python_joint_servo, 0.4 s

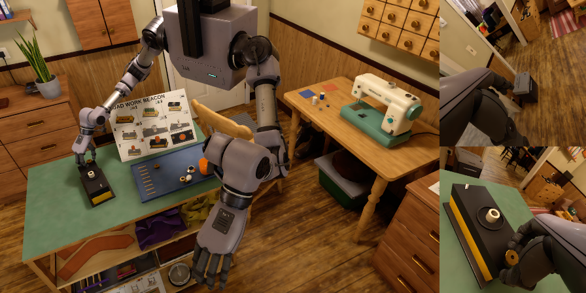R joints -20 46 91 52 -35 -12, 368 -520 95, -1 -1 -100, 99 14 -1, 37, tips 15 21 124, 23 73 125, 5 73 125, -11 40 66, -27 38 59. L joints 41 28 99 29 -102 4, 592 424 470, 0 0 -100, -100 0 0, 96, tips 15 12 123, 26 -105 124, 5 -106 125, -16 -106 122, -40 -102 103. Torso joints 735. Base. Camera 840 642 1050, -61 -46 -65, -57 82 -5
right.servo_j([-0.353, 0.797, 1.594, 0.914, -0.604, -0.209])
right.gripper.move(0.037)
right.move_thumb(0.015, 0.021, 0.124)
right.move_index(0.023, 0.073, 0.125)
right.move_middle(0.005, 0.073, 0.125)
right.move_ring(-0.011, 0.040, 0.066)
right.move_little(-0.027, 0.038, 0.059)
left.servo_j([0.710, 0.495, 1.732, 0.506, -1.777, 0.078])
left.gripper.move(0.096)
left.move_thumb(0.015, 0.012, 0.123)
left.move_index(0.026, -0.105, 0.124)
left.move_middle(0.005, -0.106, 0.125)
left.move_ring(-0.016, -0.106, 0.122)
left.move_little(-0.040, -0.102, 0.103)
torso.move(0.735)
base.move(0.000, 0.000, 0.000)

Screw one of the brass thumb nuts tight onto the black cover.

right.servo_j([-0.087, 0.842, 1.312, 1.512, -1.066, -1.311])
right.gripper.move(0.034)
right.move_thumb(0.015, 0.024, 0.124)
right.move_index(0.023, 0.072, 0.125)
right.move_middle(0.005, 0.072, 0.125)
right.move_ring(-0.012, 0.040, 0.065)
